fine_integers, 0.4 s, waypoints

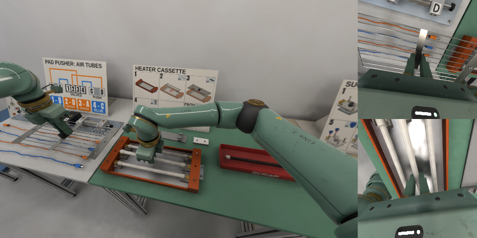R 422 61 40, 2 7 -100, 95 -32 0, 11. L 536 386 123, 0 0 -100, -33 -94 0, 14. Base. Head -8 43. Camera 172 -10 472, 73 -10 -68, -13 -99 0
42212,6126,4023,-25159,-18071,-805,1113,53639,38637,12323,30942,-5206,49,1361,0,0,0,-1320,7458

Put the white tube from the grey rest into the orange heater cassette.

42117,5723,4050,-25202,-18059,-785,4,53670,38613,12378,30989,-5211,15,0,10,-5,6,-1295,7465
